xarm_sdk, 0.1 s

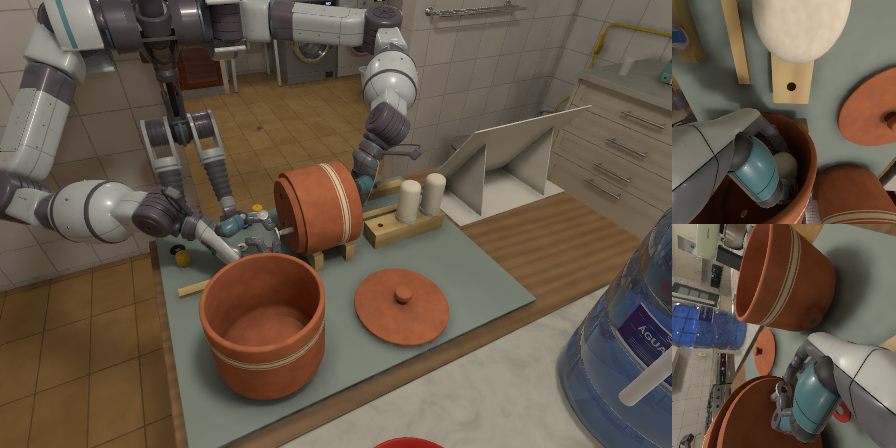R 775 107 113, 3 100 -1, 80 -3 -60, 11, tips 24 35 133, 26 78 136, 9 55 84. L 776 248 121, 49 -86 -17, 30 -2 95, 42, tips 22 -27 153, 30 -88 154, 6 -89 154. Base. Camera 1372 -52 656, -68 35 -64, 44 90 2
right.set_servo_cartesian([774.9, 107.0, 112.7, -91.3, -53.1, -0.4])
right.set_gripper_position(80)
right.move_thumb(24.3, 34.9, 133.3)
right.move_index(26.1, 78.2, 135.6)
right.move_middle(8.7, 54.8, 84.4)
left.set_servo_cartesian([776.2, 248.5, 121.3, 100.1, 14.6, 32.2])
left.set_gripper_position(297)
left.move_thumb(22.1, -27.0, 153.2)
left.move_index(30.0, -88.3, 154.1)
left.move_middle(6.0, -89.4, 154.1)
base.move(0.0, 0.0, 0.0)

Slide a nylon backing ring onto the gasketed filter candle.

right.set_servo_cartesian([774.8, 111.0, 113.3, -91.3, -53.1, -0.4])
right.set_gripper_position(57)
right.move_thumb(24.2, 36.0, 132.4)
right.move_index(26.2, 74.6, 134.3)
right.move_middle(8.8, 54.8, 84.0)
left.set_servo_cartesian([776.0, 248.3, 121.8, 100.0, 14.6, 32.2])
left.set_gripper_position(191)
left.move_thumb(25.0, -55.6, 145.2)
left.move_index(28.4, -69.3, 149.2)
left.move_middle(6.6, -78.5, 150.5)
base.move(-0.2, 0.0, 0.0)
